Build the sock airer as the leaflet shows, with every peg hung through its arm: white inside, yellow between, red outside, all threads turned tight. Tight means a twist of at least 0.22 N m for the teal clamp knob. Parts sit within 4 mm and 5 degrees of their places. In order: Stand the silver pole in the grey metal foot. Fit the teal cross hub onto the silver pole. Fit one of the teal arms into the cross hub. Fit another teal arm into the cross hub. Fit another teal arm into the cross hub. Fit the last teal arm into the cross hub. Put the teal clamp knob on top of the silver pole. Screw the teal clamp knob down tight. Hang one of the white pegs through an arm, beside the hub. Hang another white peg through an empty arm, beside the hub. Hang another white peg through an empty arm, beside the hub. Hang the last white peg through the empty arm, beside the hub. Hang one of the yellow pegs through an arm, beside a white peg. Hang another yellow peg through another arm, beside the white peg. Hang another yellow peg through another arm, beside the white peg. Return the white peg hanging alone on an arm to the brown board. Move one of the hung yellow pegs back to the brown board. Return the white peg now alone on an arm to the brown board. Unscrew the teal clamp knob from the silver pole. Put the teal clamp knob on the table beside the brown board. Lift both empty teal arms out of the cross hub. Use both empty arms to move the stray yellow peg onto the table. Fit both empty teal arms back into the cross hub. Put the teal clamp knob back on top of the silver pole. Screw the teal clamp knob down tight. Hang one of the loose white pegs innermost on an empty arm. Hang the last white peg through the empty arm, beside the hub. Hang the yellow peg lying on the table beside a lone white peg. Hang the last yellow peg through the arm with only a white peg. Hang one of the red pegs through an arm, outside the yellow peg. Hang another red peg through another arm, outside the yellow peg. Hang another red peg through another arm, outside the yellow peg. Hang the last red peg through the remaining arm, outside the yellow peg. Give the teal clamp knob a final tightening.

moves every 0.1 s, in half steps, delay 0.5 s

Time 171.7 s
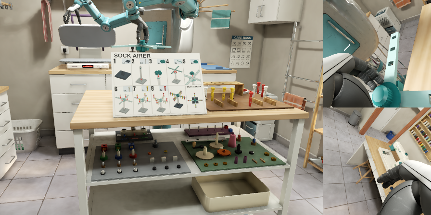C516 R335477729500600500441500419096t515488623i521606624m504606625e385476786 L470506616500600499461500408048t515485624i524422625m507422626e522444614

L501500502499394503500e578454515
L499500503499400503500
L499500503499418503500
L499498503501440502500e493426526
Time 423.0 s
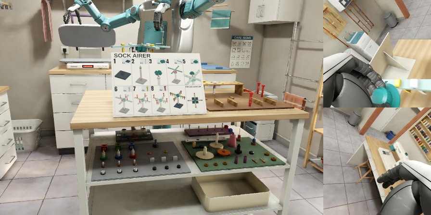C516 R335477729500600500441500419096t515488623i521606624m504606625e385477786 L497489601500600500527500596025t514473624i524434625m506433625e574440616

L526622485499496498500
L518626491
L512628492498498501500e475518481
L512628492498498501500
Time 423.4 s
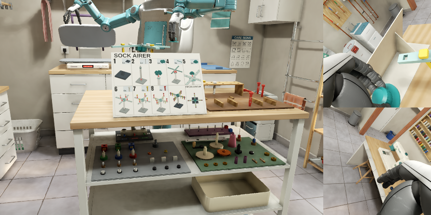C516 R335477729500600500441500419096t515488623i521606624m504606625e385477786 L516504591500600501522499598025t514473624i524434625m506433625e593450624

L512626492498498501500
L511626495500496500500
L508616494
L508604494
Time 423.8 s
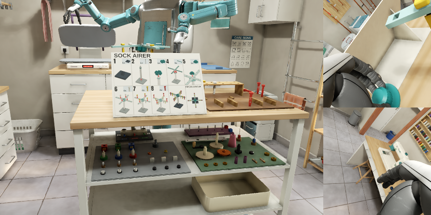C516 R335477729500600500441500419096t515488623i521606624m504606625e385477786 L522530588501600501520499598025t514473624i524434625m506433625e595457626

L507586496e459538486
L505568497
L503548498500498500500
L503532498t501487497i499505499m500510497
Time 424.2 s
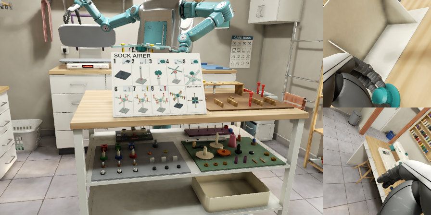C516 R335477729500600500441500419096t515488623i521606624m504606625e385477786 L524557587502600501518499598025t514473624i524434625m506433625e587463621

L502520499
L500516500
L499516498
L500514500t501489497i499503499m500507497
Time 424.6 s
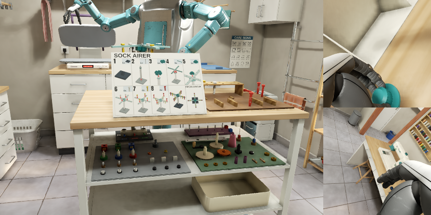C516 R335477729500600500441500419096t515488623i521606624m504606625e385477786 L526574586501600501517499598025t514473624i524434625m506433625e579471618

L500508500t500496499i500501500m500502499
Lt500501500i500499500m500499500
Lt500501500i500498500m500498500
Lt500502500i500498500m500498500
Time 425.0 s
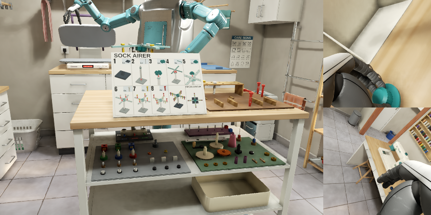C516 R335477729500600500441500419096t515488623i521606624m504606625e385477786 L526578586501600501517499599025t514474624i524435625m506433625e576474618

Lt500502500i500497500m500498500
Lt500505500i500494500m500494500
Lt500506500i500491500m500493500
Lt501505500
hold
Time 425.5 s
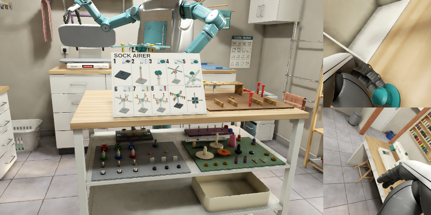C516 R335477729500600500441500419096t515488623i521606624m504606625e385477786 L526580586501600501517499599028t514476624i524433625m506431625e576476618

hold
hold
hold
L500484500
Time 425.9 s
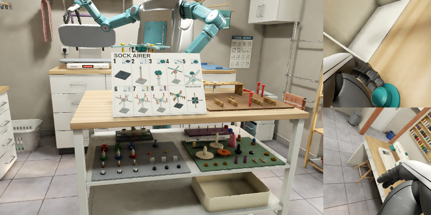C516 R335477729500600500441500419096t515488623i521606624m504606625e385477786 L526580586501600501517499599040t514481624i524426625m506426625e575476618

L500464500
L495436496498502501500
L486416493e531452503
L474398486501506502500e526446502
L464392483501510502500e521448503
L463396481500512500500
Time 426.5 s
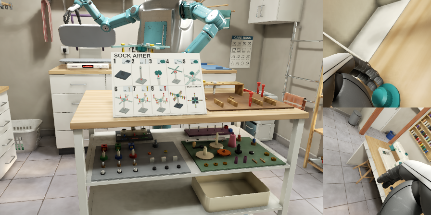C516 R335477729500600500441500419096t515488623i521606624m504606625e385477786 L526579586501600501517499599043t515482624i524424625m506424625e576475618

L466406482500510500500
L473422485500508500500
L478440488500506500500
L484458491500504500500
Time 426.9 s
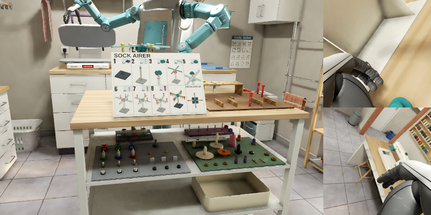C516 R335477729500600500441500419096t515488623i521606624m504606625e385477786 L523562584500600500519500598044t515482624i524424625m506424625e582466618

L489472495
hold
L499496498
hold
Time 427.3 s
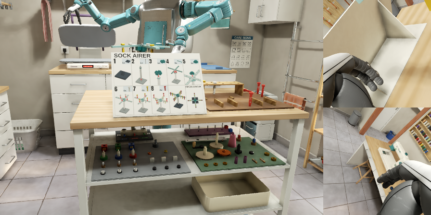C516 R335477729500600500441500419096t515488623i521606624m504606625e385477786 L516542580500600500526500597044t515482624i524424625m506424625e585459619

hold
hold
hold
Le508512504
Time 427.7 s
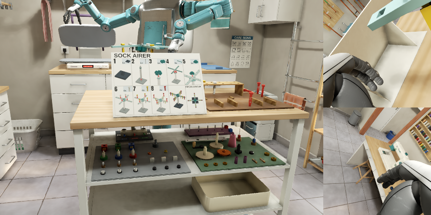C516 R335477729500600500441500419096t515488623i521606624m504606625e385477786 L513536579500600500528500596044t515482624i524424625m506424625e585457619

Le510528508
Le511532509
Le511528509
Le508528509
Le508526509
Le506526508
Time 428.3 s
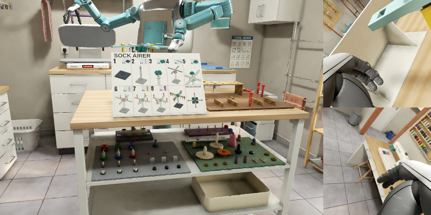C516 R335477729500600500441500419096t515488623i521606624m504606625e385477786 L514536579500600500528500596044t515482624i524424625m506424625e586458619

Le506524508
Le506524508
Le504528509
Le505530511
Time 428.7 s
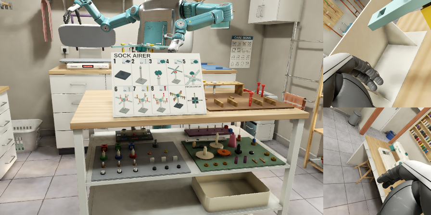C516 R335477729500600500441500419096t515488623i521606624m504606625e385477786 L514536579500600500528500596044t515482624i524424625m506424625e588464621

Le503532512
Le502534513
Le502536513
Le500538514
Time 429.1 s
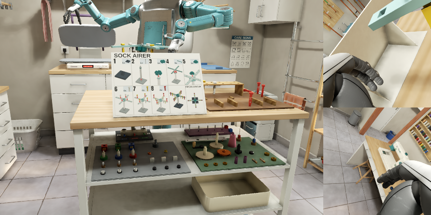C516 R335477729500600500441500419096t515488623i521606624m504606625e385477786 L514536579500600500528500596044t515482624i524424625m506424625e589469623

L498500501500502500500e499542517
Le496544519
Le493548522
hold
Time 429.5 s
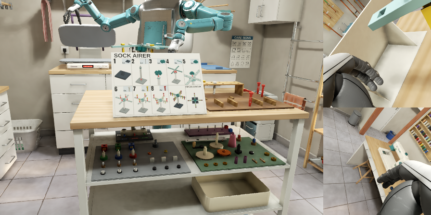C516 R335477729500600500441500419096t515488623i521606624m504606625e385477786 L514536579500600500528500596044t515482624i524424625m506424625e590476626

hold
hold
hold
Re502492511
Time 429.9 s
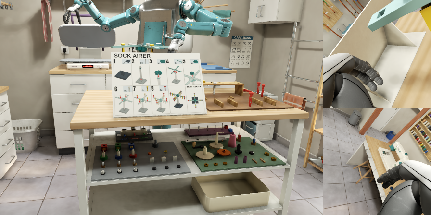C516 R335477729500600500441500419096t515488623i521606624m504606625e385477786 L513536579500600500529500596044t515482624i524424625m506424625e590484629

Re504472528
Re508464538
Re509462535 L502500499
Re509468528
Re508472523
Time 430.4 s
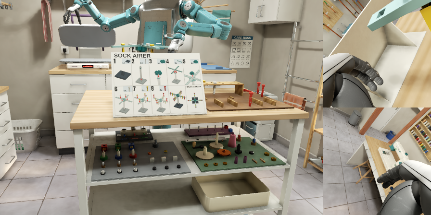C516 R335477729500600500441500419096t515488623i521606624m504606625e385477786 L513536579500600500528500596044t515482624i524424625m506424625e589488631

Re505470518
Re507476517
Re506482513
Re505482511
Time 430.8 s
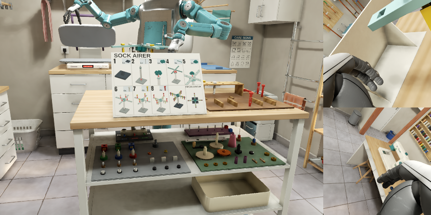C516 R335477729500600500441500419096t515488623i521606624m504606625e386470792 L514536579500600500528500596044t515482624i524424625m506424625e589488631

hold
Re503484508
hold
hold
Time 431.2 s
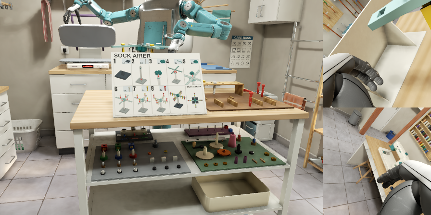C516 R335477729500600500441500419096t515488623i521606624m504606625e387464797 L514536579500600500528500596044t515482624i524424625m506424625e589488631

hold
hold
Li500499501
Lt500506501i499493502m500507497
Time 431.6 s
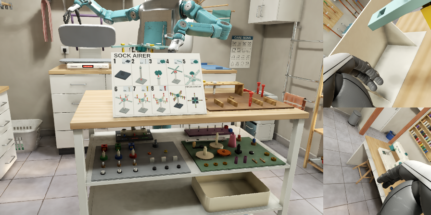C516 R335477729500600500441500419096t515488623i521606624m504606625e388461799 L514536579500600500528500596044t515482624i524424625m506424625e589488631

Lt500516502i496486502m499524482
Lt500521501i495477500m499529466
Lt501521499i494481498m500524455
Lt500516497i495485497m501511470
Lm501501485
Li498497499m501500495
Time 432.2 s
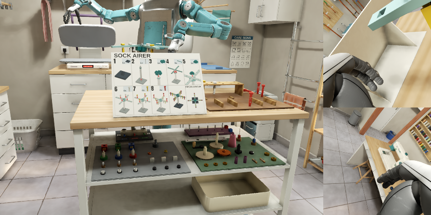C516 R335477729500600500441500419096t515488623i521606624m504606625e388460799 L514536579500600500528500596045t515483624i524421626m506425625e589488631

Lm500500496
hold
Ri498500500m500487500
Ri496500500m500461491
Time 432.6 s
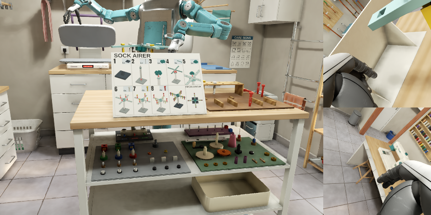C516 R335477729500600500441500419096t515488623i521606624m504606625e388460799 L514536579500600500528500596065t516507625i517397625m506456580e589488631

Ri495500500m501443468
Rm502452453
Ri498500500m502476459
hold
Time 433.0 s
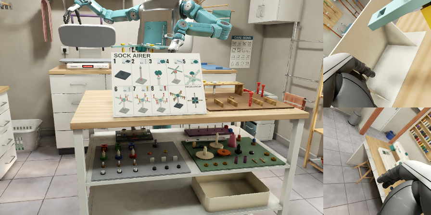C516 R335477729500600500441500419096t515488623i521606624m504606625e388460799 L514536579500600500528500596072t515512623i515395624m506456574e589488631

hold
hold
B498500503
B490497513
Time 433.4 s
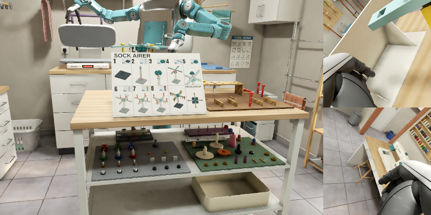C516 R335477729500600500441500419074t515488623i517605624m505550597e388460799 L514536579500600500528500596072t515512623i515394624m506457574e589488631

B478493529
B467489545
B458486557
L501498504 B453484564
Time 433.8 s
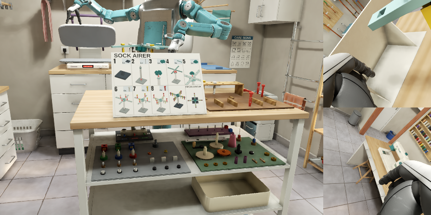C516 R335477729500600500441500419072t515488623i516605624m506544575e388460799 L514536579500600500528500596072t515512623i515394624m506457574e589488631

B452484566
B455485562
B461487554
B470490541
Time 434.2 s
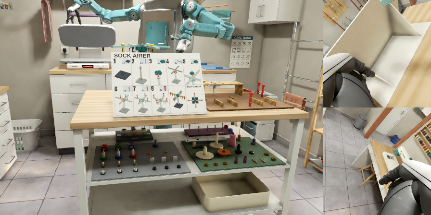C516 R337477723500600500448500415072t515488623i516605624m506544575e386460798 L528536588500600500521500598072t515512623i515394624m506457574e599488646

B482494525
hold
hold
hold
